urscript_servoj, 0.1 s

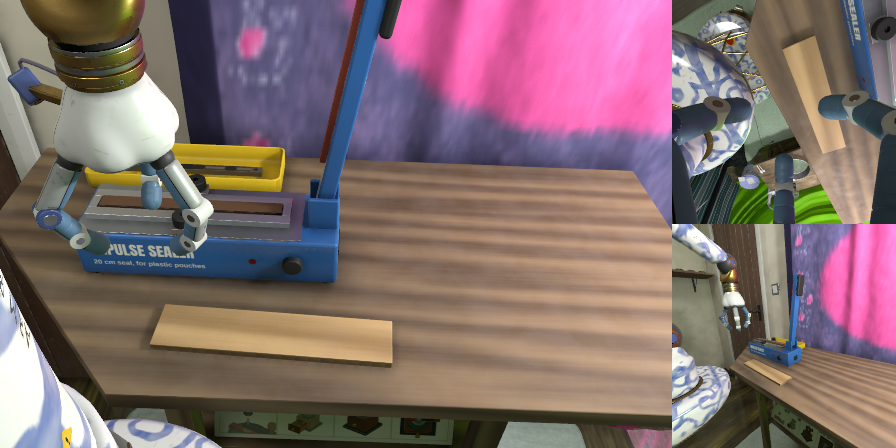R joints -38 -17 -20 131 -6 64 67, 309 62 193, 2 1 -100, 70 -71 1, 61, tips 0 -37 140, 34 19 141, -34 20 141. Torso joints 447. Base. Camera -34 -162 527, 75 12 -65, 18 -98 3
servoj([-0.6623, -0.3011, -0.3424, 2.2805, -0.1095, 1.1241, 1.1748])
rq_move(145)
set_thumb([0.000, -0.037, 0.140])
set_index([0.034, 0.019, 0.141])
set_middle([-0.034, 0.020, 0.141])
set_torso([0.447])
set_base([0.000, 0.000, 0.0000])

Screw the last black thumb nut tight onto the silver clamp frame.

servoj([-0.7049, -0.3347, -0.3682, 2.2818, -0.1249, 1.1720, 1.1121])
rq_move(144)
set_thumb([0.000, -0.039, 0.141])
